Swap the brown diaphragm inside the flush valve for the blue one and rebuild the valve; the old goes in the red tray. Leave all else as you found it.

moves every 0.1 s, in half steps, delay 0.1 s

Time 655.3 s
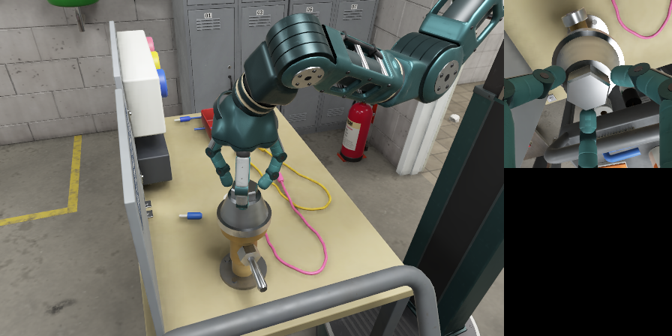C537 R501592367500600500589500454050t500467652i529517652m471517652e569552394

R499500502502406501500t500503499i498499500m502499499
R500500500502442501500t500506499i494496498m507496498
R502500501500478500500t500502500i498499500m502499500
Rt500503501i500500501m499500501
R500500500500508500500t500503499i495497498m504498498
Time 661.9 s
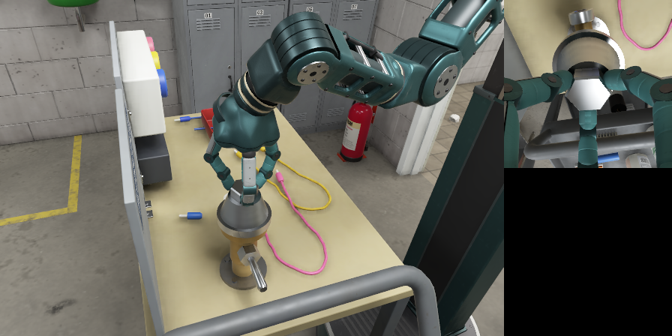C537 R501592367500600500582500443034t500475651i522513651m478513651e567550392

R499500497500606500500
R498500499501594498500t500509496i487493494m513493494
R498500499500558500500t500503499i495497498m505497498
R498500499500522500500t500499500i501500500m499500500
Rt500499500m499501500
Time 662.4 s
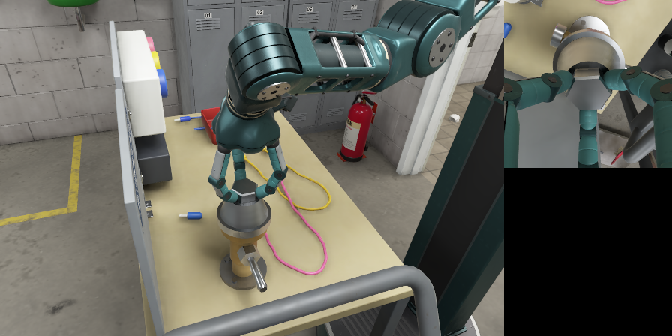C537 R501592367499600501523501403035t500475651i523513651m478513651e560538387

Rt500498500i501501500m498501500
Rt500498500i502501500m498501500
Rt500496500i503502500m497502500
Rt500497500
Ri502501500m498501500
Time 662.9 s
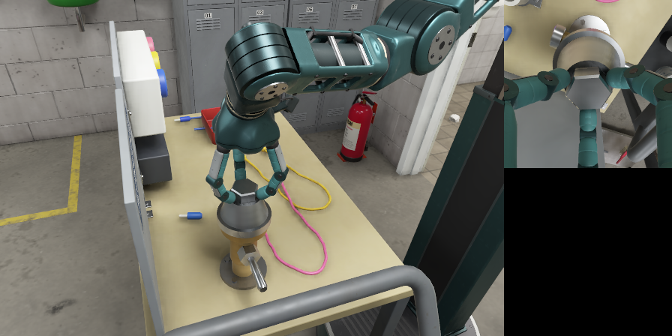C537 R501592367499600500522501402043t500470651i526515652m474515652e559537387

R502500501500494500500t500498501i502501501m498501501
R503500499500460500500t500497501i502501501m498501501
R501500498500424500500m498501501
R502500501500402500500
R502500501500392500500i501501500m499501500
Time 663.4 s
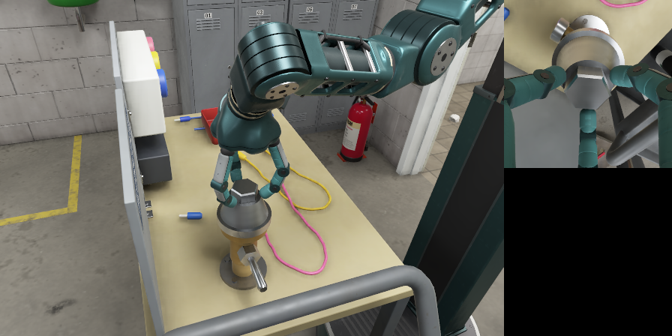C537 R501592367500600500548500412049t500467652i528516652m472516652e563543389

R502500501501388498500
R501500503500390500500t500502500i497498500m503498500
R501500503500394500500t500508500i492495500m508495500
R499500502500406500500t500503500i498499499m502499499
R499500502500442500500t500505499i494496498m507496498
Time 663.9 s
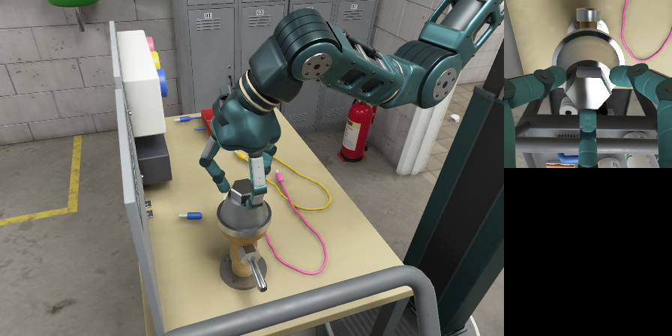C537 R501592367500600500600500492044t500469652i526515653m474515653e571556398

Rt500510496i487492494m512493494
R500500500t500516494i480488491m520489491
R500500500500508500500
R500498500500540500500t500513495
R500500500500576500500
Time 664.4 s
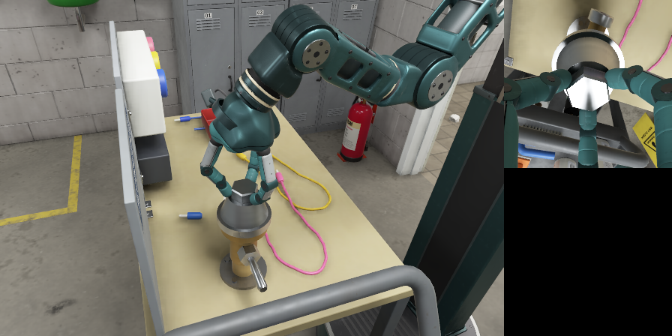C537 R501592367500600500599500516037t500474651i523513652m477513651e572557400

R501500498500598500500t500513495
R501500498500608500500
R501500498500612500500
R501500498502610501500
R501500498502606501500
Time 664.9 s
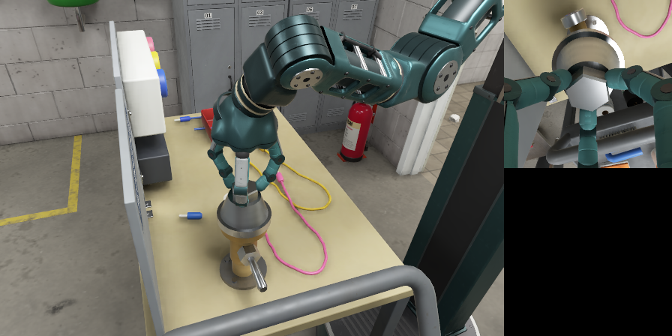C537 R501592367500600500577500436036t500473651i523513652m477513651e567550392

R500498500500596500500t500510496i486492494m514492494
R500498500500558500500t500503499i495497499m505497499
R500498500500522500500t500499500i501500500m499500500
Rt500499500
R500500500t500499500i501501500m499501500
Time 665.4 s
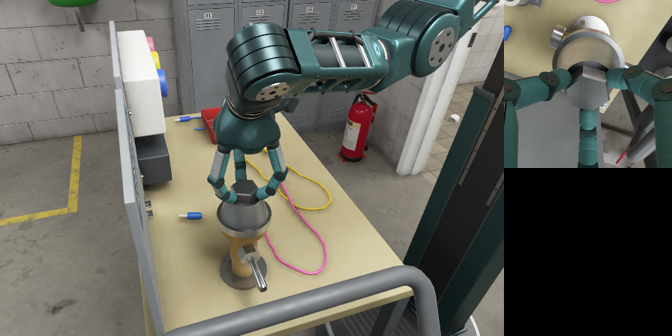C537 R501592367499600500522501402039t500472652i524514652m476514652e560538387

Rt500498500i502501500m498501500
R498500499500492500500t500496500i503502500m497502500
R500500500500460500500t500497500
R501500498501424498500t500498500i503501500
R503502499501402498500t500499500m498501500
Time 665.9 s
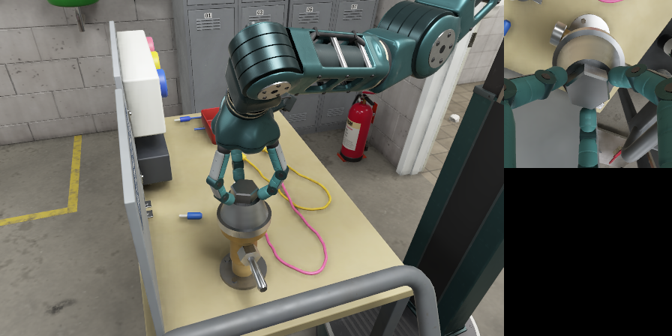C537 R501592367499600500533500406046t500468652i527516652m473516652e561540387

R502500501500392500500t500499500
R501500503500390500500t500499500i501501500
R501500503500390500500t500502500i498499500m502499500
R501500503500396500500t500508500i493496500m507496500
R499500502500406500500t500501500i499499500m501499500
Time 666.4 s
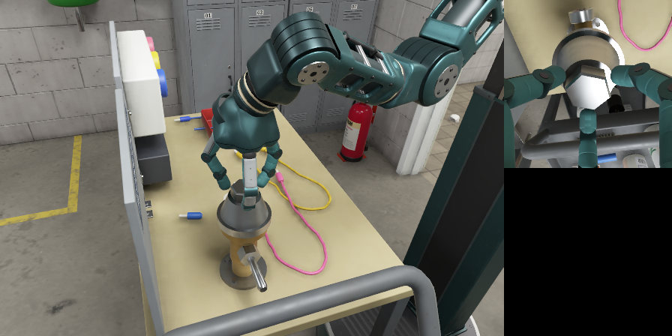C537 R501592367500600500596500473049t500467652i529517652m471517652e570554396

R499500502499442502500t500504499i493496498m507496498
Rt500509496i487492494m512493494
R500500500500498500500t500516494i480489491m520489491
R500500500500508500500
R500498500500540500500t500512496
